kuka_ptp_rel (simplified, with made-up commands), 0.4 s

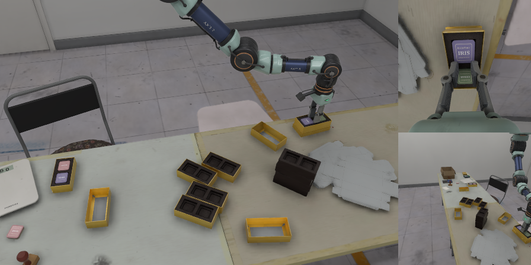R joints -70 40 52 0 -92 -27, 195 526 65, 0 -1 -100, -99 -12 0, 24. Torso joints 229. Base. Camera 1095 -144 946, -71 15 -69, 21 98 0

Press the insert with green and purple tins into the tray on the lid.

PTP_REL {A1 0.09, A2 -0.06, A3 4.40, A4 0.09, A5 -4.57, A6 -0.14}
GRIP(63.7)
